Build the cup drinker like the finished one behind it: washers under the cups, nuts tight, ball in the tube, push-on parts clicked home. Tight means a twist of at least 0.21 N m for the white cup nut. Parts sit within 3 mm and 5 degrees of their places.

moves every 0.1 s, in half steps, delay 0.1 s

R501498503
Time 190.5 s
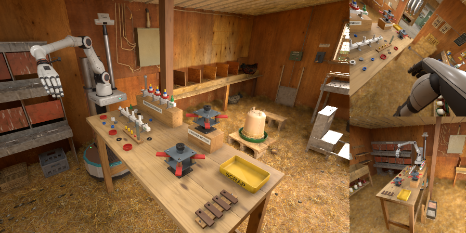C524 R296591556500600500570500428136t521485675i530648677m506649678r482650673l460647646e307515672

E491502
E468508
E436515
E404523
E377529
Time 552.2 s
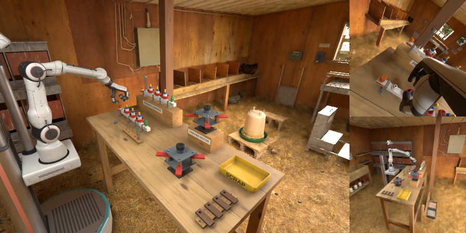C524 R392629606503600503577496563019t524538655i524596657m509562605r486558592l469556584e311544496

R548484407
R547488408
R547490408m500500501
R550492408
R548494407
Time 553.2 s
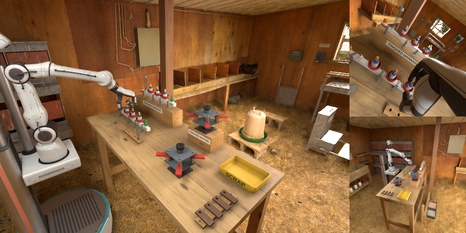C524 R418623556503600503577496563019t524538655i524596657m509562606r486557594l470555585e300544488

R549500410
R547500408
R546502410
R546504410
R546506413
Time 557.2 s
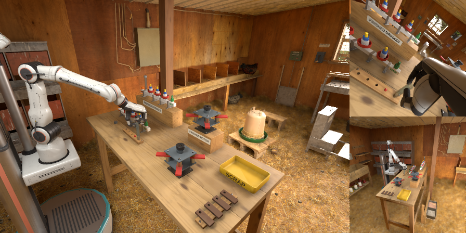C524 R441634513503600503577496563004t525547654i526583656m509561601r486557590l470556581e316544491

Rm500500495r500500496
Rm500500496r500501496l501501497
Rm500500496r500501496l500501497
R500496500t502514494i503487493m500500496r500501496l500501497
R500482500t503523488i504478487m500501497l500501497
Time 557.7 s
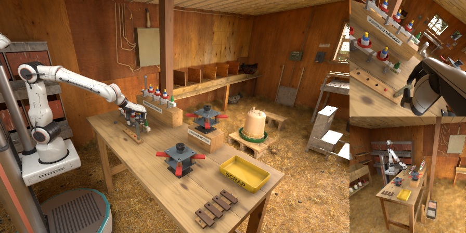C524 R441634513503600503577496563003t524548654i525583656m509561594r486558584l470558576e316544491

R497468500t504531483i506471481m500502498r499502498l500501498
R494460508m500502498r499502498l500501498
R487460522t505532482i504470480m500502498r500502498
R473458549m500501498r500502498
R459460572
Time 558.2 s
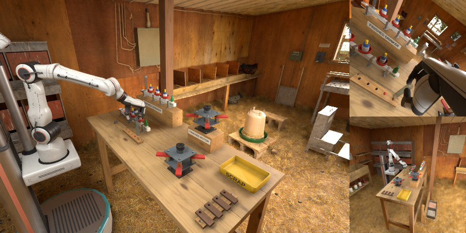C524 R439625516504600503577496563004t524548654i525583657m509564590r486560581l469559573e313544491

R454462583
R454464587
R452464589
R453468584
R452468586
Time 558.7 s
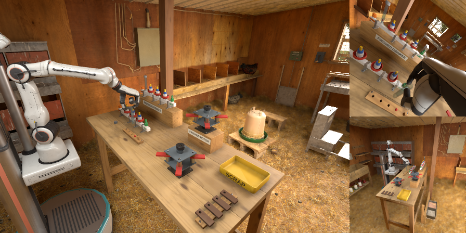C524 R427615540504600502578496563004t524548654i525583657m509564589r486561580l469559573e302544490

R454470587
R451470590
R451472590
R454474587
R454478587
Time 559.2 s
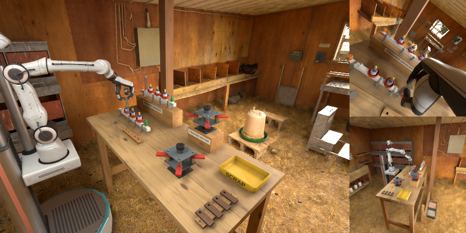C524 R413607564504600502578496563004t524548654i525583657m509564589r486561580l469559573e299544487

R454480587
R451482590
R452486589
R452492589
R452500589
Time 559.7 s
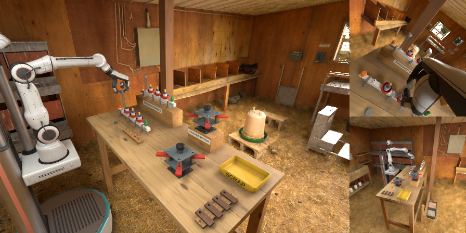C524 R400602589504600502578496563004t524548655i525583657m509564589r486561580l469559573e304544488

R452506589
R457520575
R465534561
R480536535
R491532516
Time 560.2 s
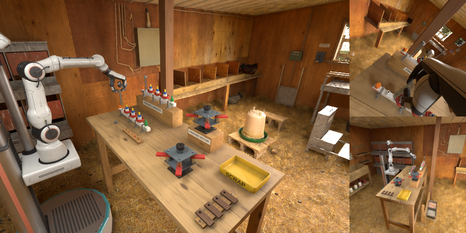C524 R389608610504600502578496563004t524548655i525583657m509564589r486561580l469559573e310544495

R498524503
R498514499
R500504497
hold
hold
hold
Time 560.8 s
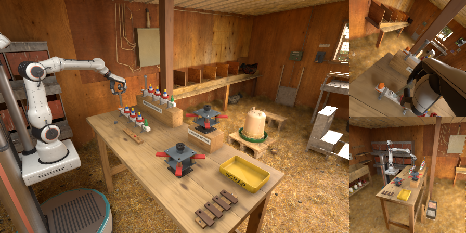C524 R389613612503600503577496563004t524548655i525583657m509564589r486561580l469559573e311544497

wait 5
R501498496
hold
hold
hold
R496502499505500493500
R490506503511500488500
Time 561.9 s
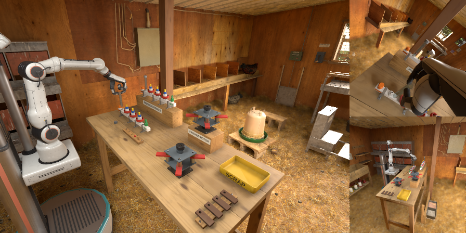C524 R389612612503600503577496563004t524548655i525583657m509564589r486561580l469559573e311544497

R488510506511500488500
R489516505510500490500
R493522503
R498522499502500497500
R501516498
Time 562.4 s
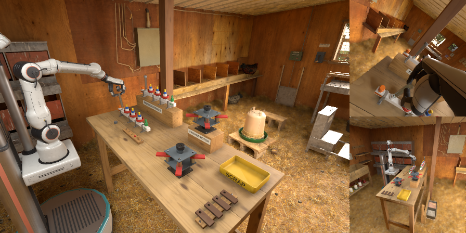C524 R387616614512599510576484562004t524548655i525583657m509564589r486561580l469559573e308544492

R500512497
R503506500
R506502502
R508502503
R506500502499500502500
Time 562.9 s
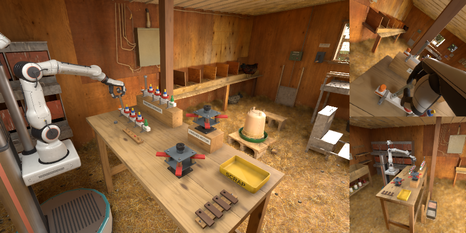C524 R388620614513599510576483562004t525548655i525583657m509564589r486561580l469559573e309544493

R509500504495500507500
R513500509492500511500
R513502509489500512500
R509504504491500509500
R504502501497500505500
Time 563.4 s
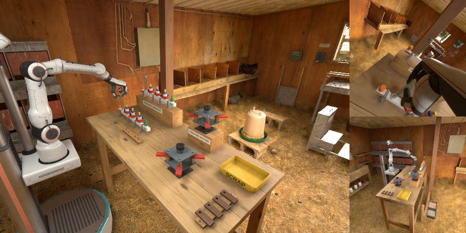C524 R390620616506600504577493563004t524548655i525583657m509564589r486561580l469559573e312545500

hold
hold
hold
R500504497
R501510498
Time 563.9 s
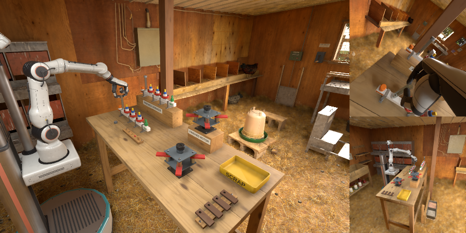C524 R390621616503600503577496563004t525548655i525583657m509564589r486561580l469559573e313545501

R501514498
R500518497
R500526497
R500534497
R500538497
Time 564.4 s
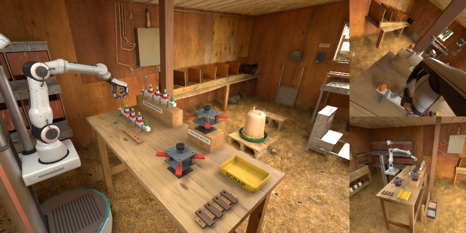C524 R390622616504600503577495563004t524548654i525583657m509564589r486561580l469559573e314545501

R501540496
R501542496
hold
hold
R500522497t504529486i506472484m500500499
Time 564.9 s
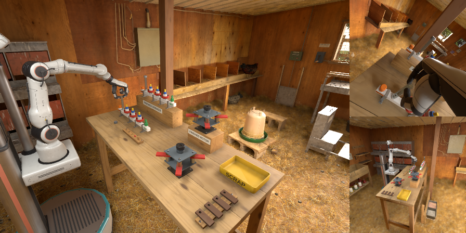C524 R390623617505600504577494563005t524547653i526583656m509564589r486561580l469559573e313545501

R500506497t503526488i505475486
R501498496t503524489i505477487
R501492496t503523490i505478488
Rt502522490i504479489
Rt502521490i504480489
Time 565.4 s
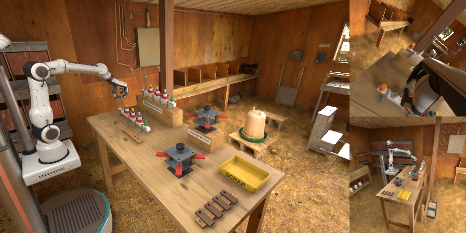C524 R390622616503600502577496563004t524548655i525583657m509564589r486561580l469559573e314545501

Rt502520490
Ri503481489
Rt501515493i501485492
R500496497t500505498i498494497
R501498498t500499500i496501500
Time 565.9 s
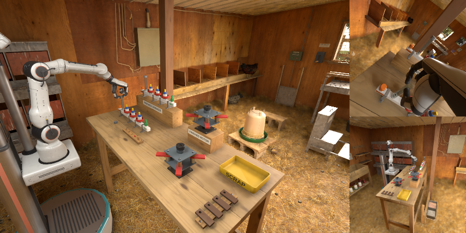C524 R390622616504600503577495563004t524548655i530582657m509564589r486561580l469559573e313545501

R502500497t501499500i499502500
R501500496t501499500i499503500
Rt501498500i500503500
Rt500495499i499507499m500499503r500499502l500499502
Rt500495499i499506499m500499508r500500505l500500504
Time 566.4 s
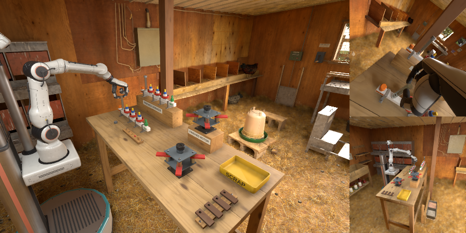C524 R390622616504600503577495563009t525545655i527586658m509564589r486561580l469559573e313545501

Rt500498500i498503500m500499508r500497508l500499505
R500496497t500501500i498500500m500500509r500499504l500499505
R500476497m500500508r500496506l502496505
R501456496m500499507r500498505l501498504
R509458480500498500500m500500503l501498504
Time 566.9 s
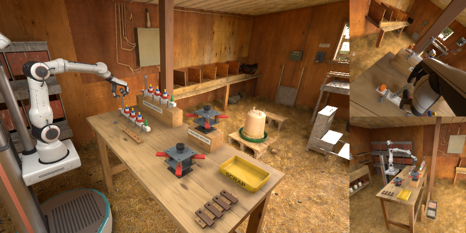C524 R390619616504600503577495563013t525542655i525591657m509562602r486557590l469556581e313545501

R519474459m500500502r500500503l500500503
R531492431500496500500r500501502
R539502410500492500500
R544510399500492500500
R546514400500492500500
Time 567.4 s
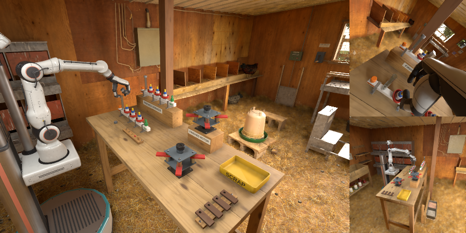C524 R398615600504600503574495567013t525542655i525591657m509562605r486557594l469555584e309544494

R546518400500492500500
R544520402498494499500
R544524402497494500500
R542524405497492500500
R543528403498492499500
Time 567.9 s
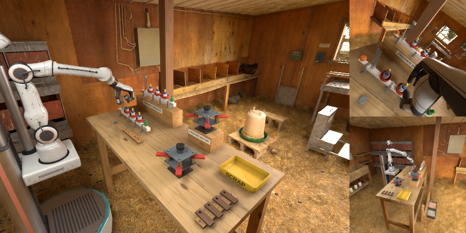C524 R410621573503600504569495572013t525542655i525591657m509562605r486557594l469555584e303544488

R544532402498492499500
R543534403497494500500
R541536407497494500500
R543540408498492499500
R542546409498492499500
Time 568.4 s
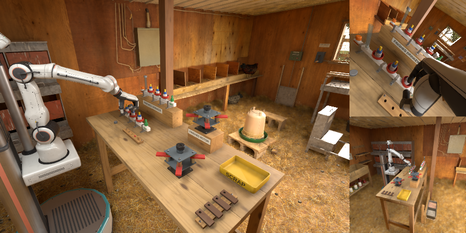C524 R422630547503600504564495577013t525542654i525591657m509562605r486557594l469555584e304544490

R538552414497494500500
R537558416497494500500
R533566425498494499500
R527568441498496499500
R515558464
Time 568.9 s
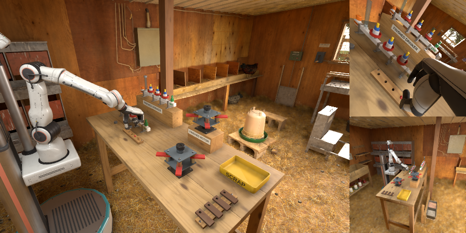C524 R431644527503600505559495580013t525542654i525591657m509562605r486557594l469555584e318545491

R507542483
R500528493
R500516497
R497506500
hold
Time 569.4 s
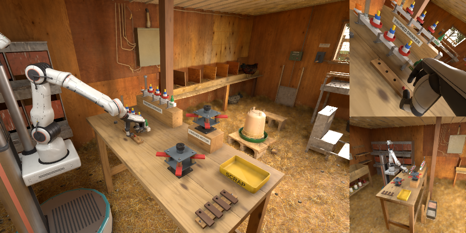C524 R434655521503600504559495581013t525542654i525591657m509562605r486557594l469555584e325546491

hold
R500498500
hold
R500500500500498500500
hold
R498498499
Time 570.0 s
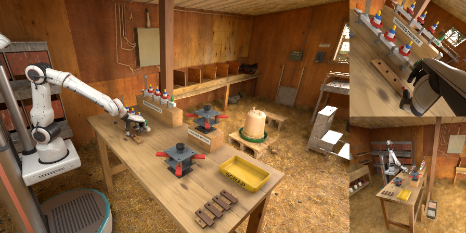C524 R434655521503600504558495581013t525542654i525591657m509562605r486557594l469555584e325546491

R498500499t499502500i500497500
R499514502t500505500i501495500
R497526505
R498526503t500499500i500499499
R499518502t500500499i500497498m500500498r500500498l501500499
R500510500t500499500i500499500m499500500r500499500l501500500
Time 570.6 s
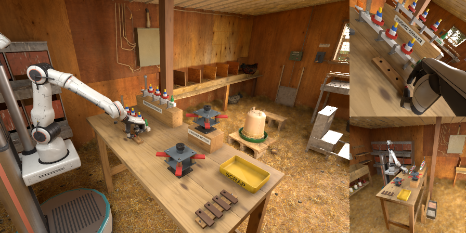C524 R433660522503600504558496581007t525546655i525586657m509562605r486557594l469555584e327546491

hold
Rt500502500i500498500m500500498r500500498l500500498
Rm500500495r500500496l501500496
Rt500503499i500497499r500500496
Rt500502500m500500495r500500496l501501496
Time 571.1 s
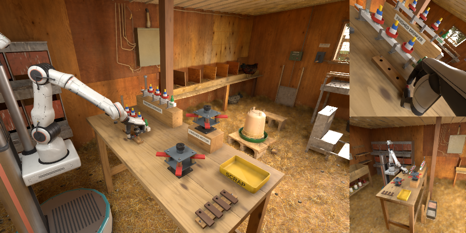C524 R434661522503600504558495581005t525547654i526584656m509562602r486557591l470556582e328546491

Rt500502500m500500496r500501496
Ri500499500m500500496l500501497
Rt500502500i500499500m500501497r499501497l500501498
Ri500499500r499502498
Ri500499500
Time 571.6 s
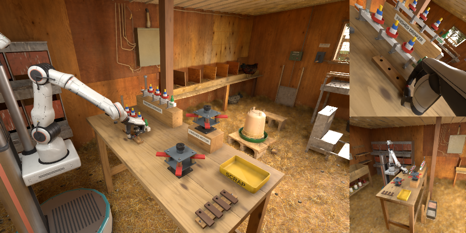C524 R434661522503600504558495581001t525550653i526581655m509563595r486557585l470557577e328546491

Rt500501500r500502499
Rt500502500i500498500
R497500500
hold
R499500502t500502500
Ri500498500
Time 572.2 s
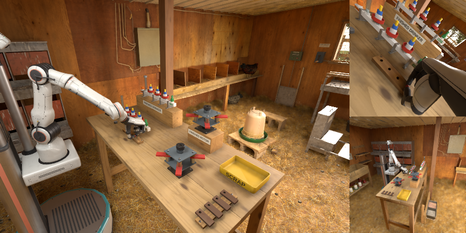C524 R433661522503600504558495581000t524551654i526580656m509563594r486559584l470557576e328546491

hold
hold
R497498500
R497494500
R499490502m500500501
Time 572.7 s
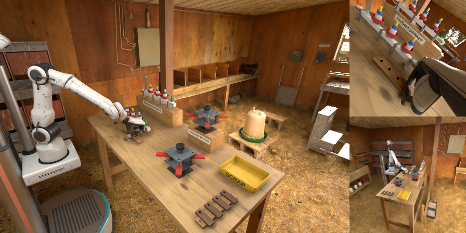C524 R433661522503600504558495581000t524551654i526580656m509563594r486559584l470557576e327546491

R500488500r500500501
Ri500497499l500500501
Rm500500501
hold
hold
R499482502m500500501
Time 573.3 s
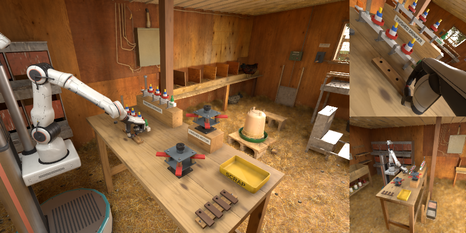C524 R433659522503600504558495581000t524551654i526580657m509563595r486559585l469557577e327546491

R497462505
R490444518500502500500
R483434535500504500500
R475434553500504500500
R466432569500504500500
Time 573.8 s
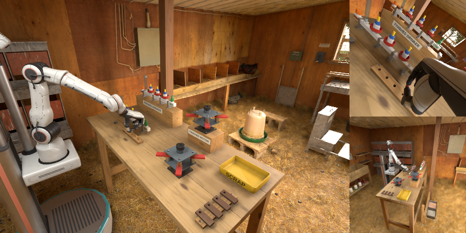C524 R432649526503600504560495580000t524551654i526580657m509562596r486559585l469557577e320545491

R462438576500506500500
R462444578500506500500
R461448580500506500500
R460448585502506501500
R459452586502506501500
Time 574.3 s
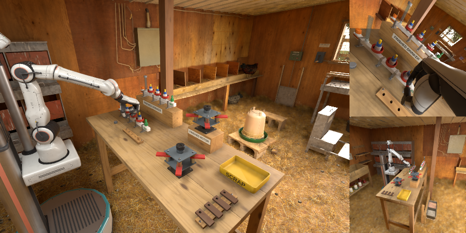C524 R422632547503600502564496577000t524551654i526580657m509562596r486559585l469557577e306544491

R460456585502506501500
R459456586503508500500
R459460586503508500500
R458460588502506501500
R458462588502506501500
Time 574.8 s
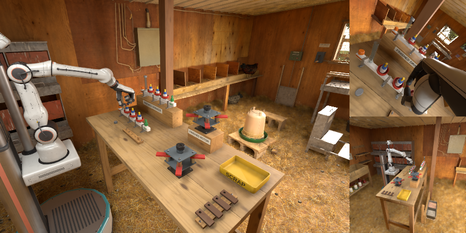C524 R411620571504600502569496572000t524551654i526580657m509562596r486559585l469557577e302544488

R458464588502506501500
R457466589502508501500
R458468588503508500500
R457468589503506500500
R460474585502506501500
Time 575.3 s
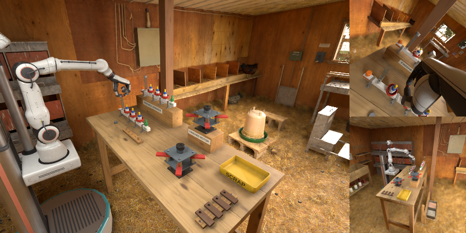C524 R401611593504600502574496568000t524551654i526580657m509562596r486559585l469557577e307544491

R462480578502506501500
R471488558502504501500
R482494536
R490500518
R494502508503500500500
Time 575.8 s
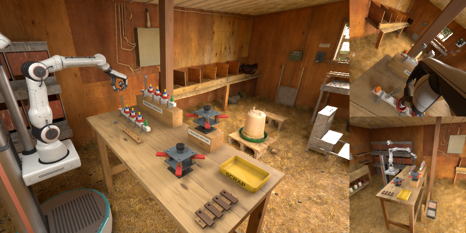C524 R391606614504600502577496564000t524551654i526580657m509562596r486559585l469557577e313545500

hold
hold
hold
hold
hold
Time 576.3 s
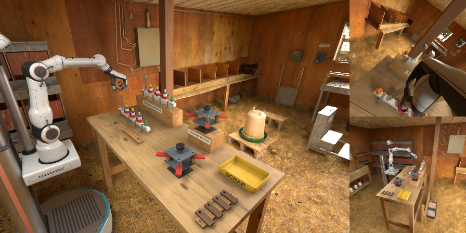C524 R390607616504600503577495563000t524551654i526580657m509562596r486559585l469557577e313545500

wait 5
R501498496
hold
hold
hold
R501518498
R502538497
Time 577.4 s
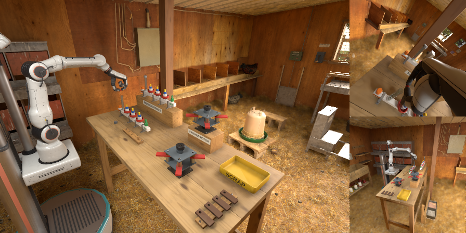C524 R390607616504600503577495563000t524551654i526580657m509562596r486559585l469557577e313545500

R502542497
R502530497
R500518497
R500510497
R500504497
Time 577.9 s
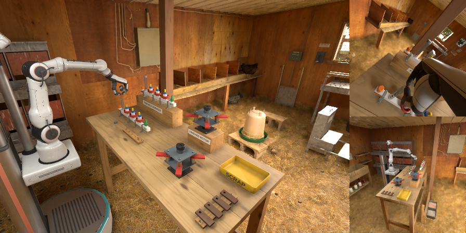C524 R391615616504600503577495564000t524551654i526580657m509562596r486559585l469557577e313545500

hold
hold
Rt501502500i500498499r500499501
Rt500501500i500499500r500500501
Rt500499500i500501500r500501500
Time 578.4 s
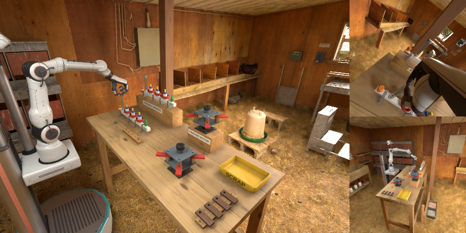C524 R391616616504600503577495564000t524551654i526580657m509562596r486559585l469557577e313545500

Rt500498500r500501499
Rt500498500i500502500
Rt500497500i500503500
Rt500497500i499505500m500500503r500499502l500499502
Rt500498500m500498505r500497504l501498504
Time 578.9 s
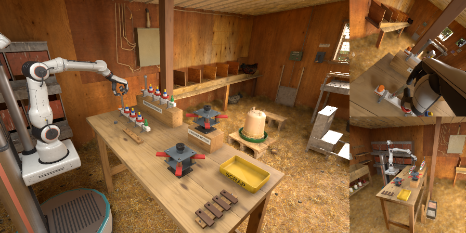C524 R391616616504600503577495563004t524548655i526583657m509563596r486560585l469557577e313545500

Rm500498505r500497505l501499505
Rm500499504r500498504l501499503
Rm500500503r500500503l500500503
Rm500501503r500500503
Rr499501502
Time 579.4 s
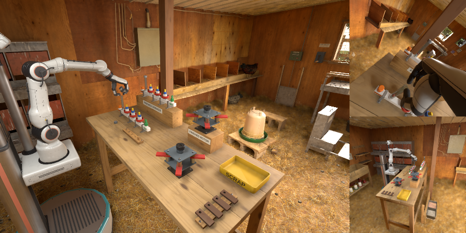C524 R391616616504600503577495563006t524546655i525587657m509561603r486556592l470555583e313545500

Rm500501502r499501502
hold
R500496497500502500500t500498500i500503500
R499484492500504500500t500492500i499508499
R496474485500508500500t499487501i498512499
R492480470500514500500i499509500
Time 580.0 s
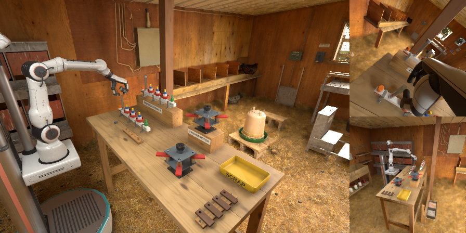C524 R391614615504600503579495562014t524541655i524592656m509562605r486557594l469556584e313545500

R487498456500522500500t499495500
R485518445500528500500t500499499
R482534439500532500500
R480550435498534499500
R482560436498534499500
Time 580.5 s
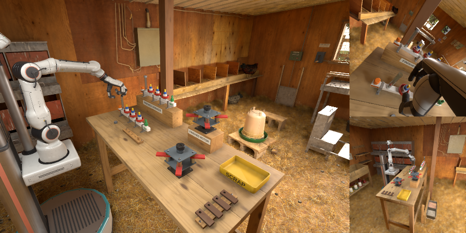C524 R386618601505600503591495540025t523534654i524599657m509562606r486557594l469556584e308544492

R484572440497532500500
R485580445497530500500
R487588452497526500500
R489594460497520500500
R492590473497514500500
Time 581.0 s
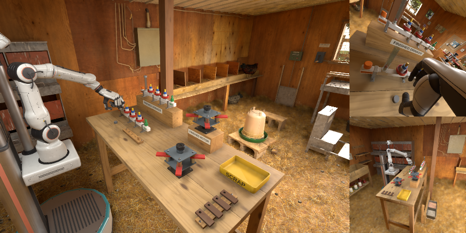C524 R382639587505600501599494514025t523534654i524599657m509562606r486557594l469556584e306544487

R495586479500510500500
R498564489500504500500
R499542494
R500522497
R500514497
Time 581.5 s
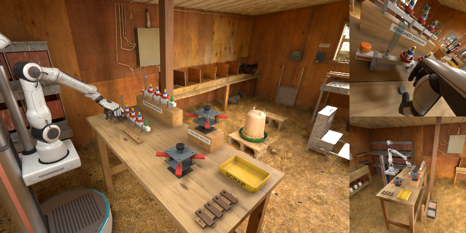C524 R381657583505600500600495508025t523534654i524599657m509562606r486557594l469556584e308544493

R500506497
R500500497500502500500
hold
hold
hold
R500514503t500503500i500499500
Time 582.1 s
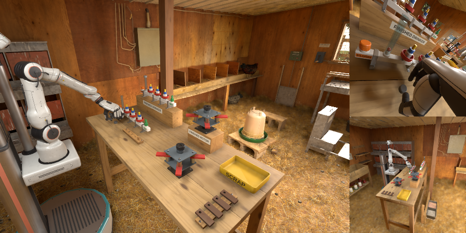C524 R381659583505600500600495507025t523534654i524599657m509562606r486557594l469556584e309544494

R500528507t500506499i500496498m500500499r500500499l501500499
R501530506t500503500i500498500m499500500r501500500l501500500
R500520500t500502500i500498500
R500510497t501506498i501493498m500500497r500500497l500500498
Rt500499500i500499500m501500500r499500500l500500501
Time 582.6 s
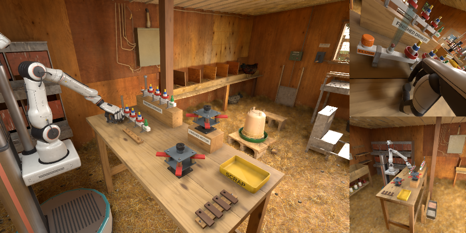C524 R381664584505600500600495507020t523538654i524597656m508562605r486557594l470556584e311544498

Rt501504499i501495499m500500498r499500498l500500499
Rt500498502i500500502m500500502r500500502l500500502
Rt500503501i500496501
Rt500503501i500496501
Rt500504500i500495500
